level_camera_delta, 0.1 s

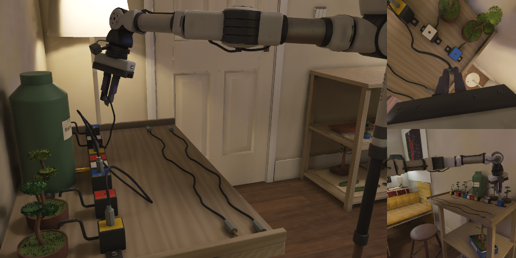R -254 237 1022, -26 96 -11, -92 -21 34, 12. Base. Camera 361, 0 31 95, 100 0 0

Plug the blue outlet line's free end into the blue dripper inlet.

R489498493482509504488
